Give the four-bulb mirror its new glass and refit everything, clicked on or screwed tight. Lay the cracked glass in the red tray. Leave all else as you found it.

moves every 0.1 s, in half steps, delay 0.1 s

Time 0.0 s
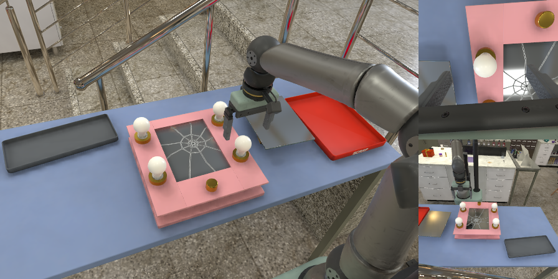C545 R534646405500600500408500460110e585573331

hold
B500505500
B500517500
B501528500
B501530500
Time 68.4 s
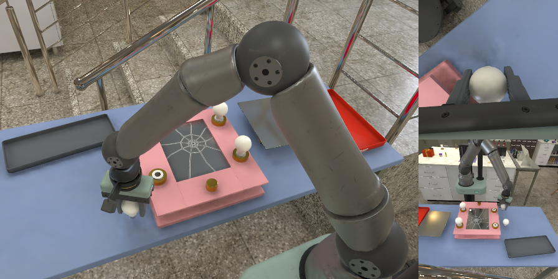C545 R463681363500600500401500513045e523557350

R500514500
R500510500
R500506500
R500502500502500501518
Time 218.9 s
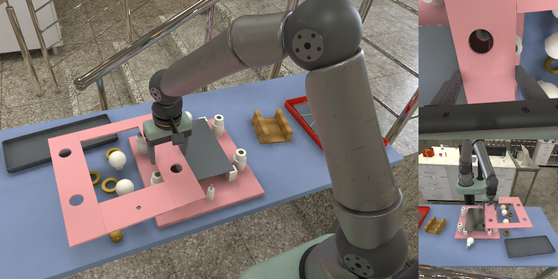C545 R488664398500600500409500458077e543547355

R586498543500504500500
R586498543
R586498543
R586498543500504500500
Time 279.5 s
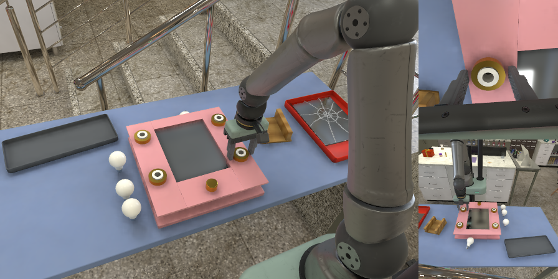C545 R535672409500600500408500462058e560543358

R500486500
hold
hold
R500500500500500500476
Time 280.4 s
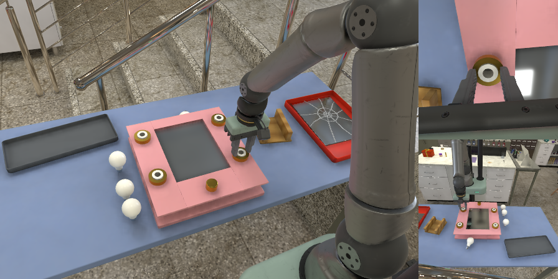C545 R535670409500600500408500462034e561542356

R500520500
R500526500
R500538500
R500540500
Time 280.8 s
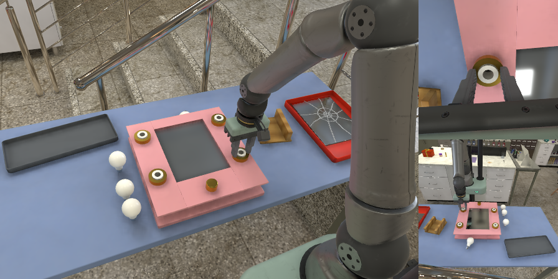C545 R535671409500600500408500462034e560543357

R500538500
R500524500
R500510500
R500502500
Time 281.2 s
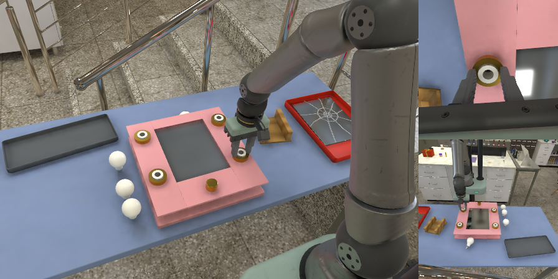C545 R535671409500600500408500462034e560543357

R500498500500500500524
hold
hold
R500498500
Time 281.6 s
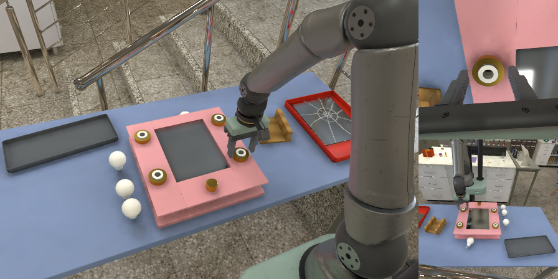C545 R535670409500600500408500462058e560543357

R500500500
R500512500
R500522500
R500518500
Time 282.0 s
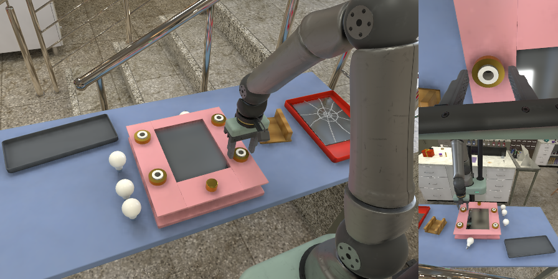C545 R535672409500600500408500462058e560543357

R500508500
hold
hold
R500500500500500500460
R500500500500500500460
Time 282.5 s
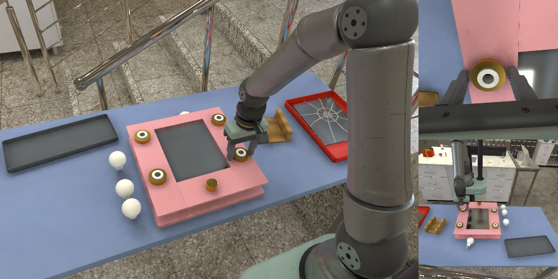C545 R535674409500600500408500462058e559544359

R500500500500500500460
R500500500500500500490
R500500500500500500490
R500500500500500500490
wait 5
R500498500
hold
hold
R500498500500500500513
hold
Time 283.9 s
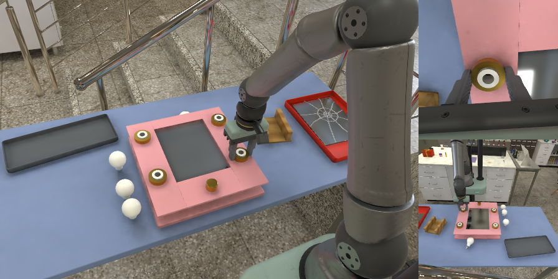C545 R535674409500600500408500462047e559544359

hold
hold
R498486499
R498464499
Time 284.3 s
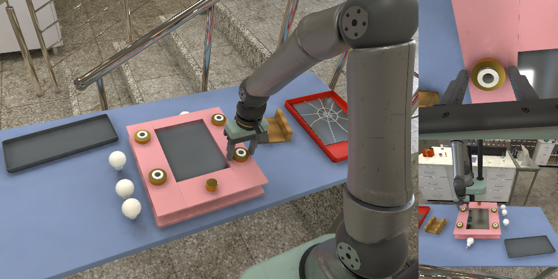C545 R535672409500600500408500462060e560543358

R478458491502502501500
R442470477500504500500
R414486468500506500500
R405498462500508500500
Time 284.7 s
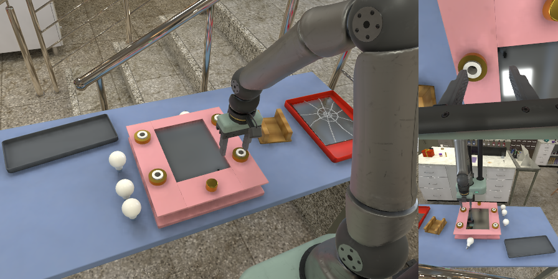C545 R526666406500600500407500464060e560541353

R404502461500510500503
R402502460499510502500
R401502462499510502500
R404502461500510500500
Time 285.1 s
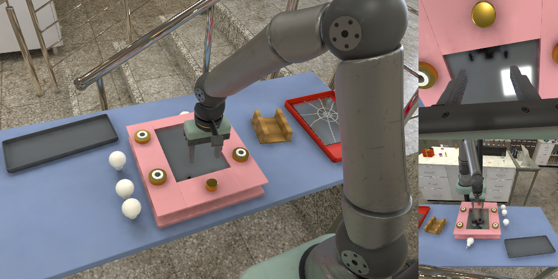C545 R502666396500600500404500472063e548544351

R404504461500510500500
R403504463500510500500
R403502463500510500500
R404502461499510502500
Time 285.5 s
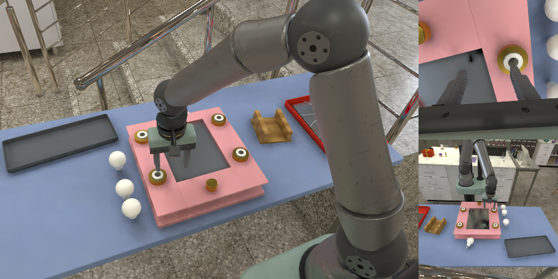C545 R483667389500600500402500478063e540547350

R404502461499510502500
R405502464500508500500
R420504468500508500500
R443508476
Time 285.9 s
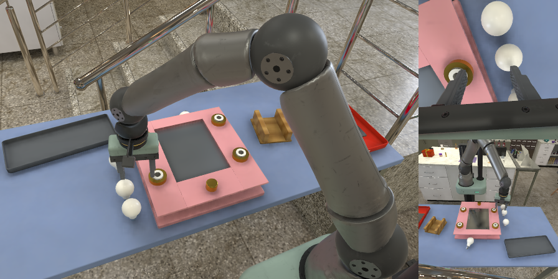C545 R462667380500600500401500485063e528553348

R466508488499504502500
hold
R498500499
hold
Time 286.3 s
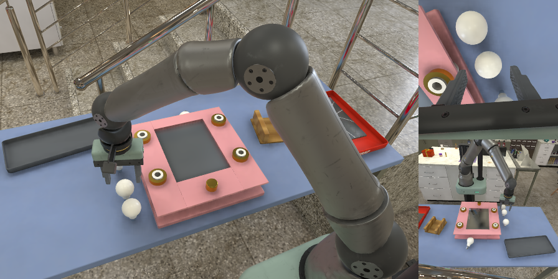C545 R456668378500600500401500488063e523556347

hold
R500522500
R499544502502498501500
R499554502
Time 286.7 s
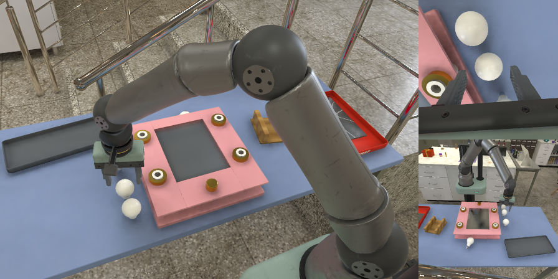C545 R456671378500600500401500488063e522557347

R500550500500500500500
R500544500
R500538500
R500522500
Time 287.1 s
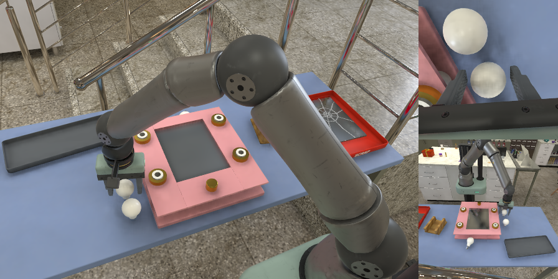C545 R456683378500600500401500487063e517563349

hold
R500500500
R500500500500500500480
hold
hold
